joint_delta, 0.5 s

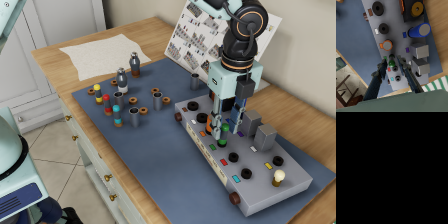R joints 9 33 -20 93 14 56 -112, 514 -212 126, 1 0 -100, 98 -21 1, 36. Torso joints 417. Base. Camera 117 -523 600, 44 61 -66, 81 -59 0

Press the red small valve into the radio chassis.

R497486498493493522506501
